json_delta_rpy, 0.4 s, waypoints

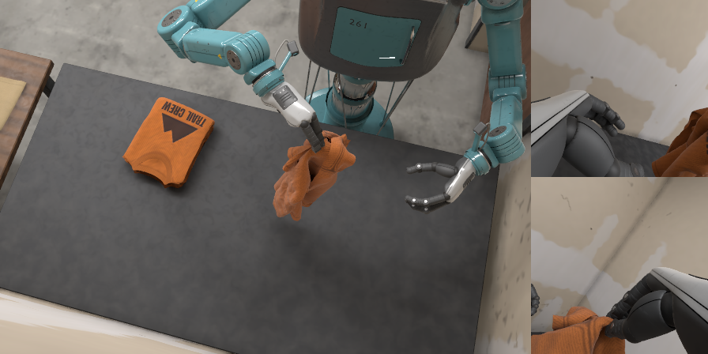R 493 -87 526, 33 50 -80, 62 52 59, 0, tips 13 38 126, 21 51 126, 5 53 127. L 484 142 352, 8 -94 -32, -100 -8 0, 52, tips 15 -13 124, 21 -81 125, 4 -81 125. Base. Camera 901 -85 1528, -30 -8 -95, -21 98 -2

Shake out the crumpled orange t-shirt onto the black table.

{"right": {"position": {"x": -4.7, "y": 5.7, "z": -21.1}, "rotation": {"roll": -1.1, "pitch": -1.1, "yaw": 13.9}, "thumb": {"thumb_x": 6.8, "thumb_y": 42.4, "thumb_z": -22.6}, "index": {"index_x": -2.9, "index_y": -27.0, "index_z": -14.4}, "middle": {"middle_x": -0.4, "middle_y": -16.3, "middle_z": -9.1}}, "left": {"position": {"x": -1.8, "y": 3.4, "z": 17.9}, "rotation": {"roll": 2.3, "pitch": 0.0, "yaw": 0.0}, "grip": 0.55, "thumb": {"thumb_x": 0.0, "thumb_y": -0.1, "thumb_z": 0.0}, "index": {"index_x": 0.0, "index_y": 0.1, "index_z": 0.0}, "middle": {"middle_x": 0.5, "middle_y": -0.8, "middle_z": 0.2}}}
